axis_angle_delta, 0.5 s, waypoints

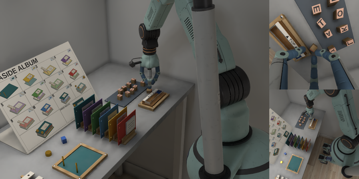R 398 -224 52, -1 0 -100, 54 -84 -1, 23, tips 0 -35 146, 10 5 146, -10 6 147. Base. Camera -342 894 779, 52 -70 -49, -81 -58 -2

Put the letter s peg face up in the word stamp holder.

position: 0.4 -0.8 -0.6; rotation: -0.01 -0.01 -1.00 4.8; gripper: 2.3; thumb: 0.0 0.0 0.0; index: 0.0 0.0 0.0; middle: 0.0 0.0 0.0
base: 0.0 0.0 0.0
